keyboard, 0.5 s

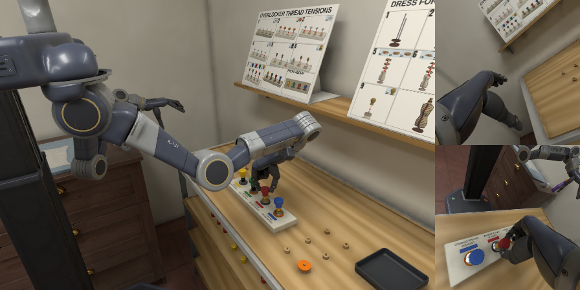R 108 502 764, 0 100 0, -92 0 38, 12, tips 15 27 124, 15 64 125, 7 45 63, -10 43 56, -22 42 51. L -231 388 1187, 45 87 21, -78 50 -37, 96, tips 15 12 123, 21 -106 124, 4 -106 125, -13 -107 122, -28 -104 102. Base. Camera 589, -3 41 91, 100 8 0

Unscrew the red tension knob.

R> e2 z4 thumb -2 -21 5 index -3 20 6
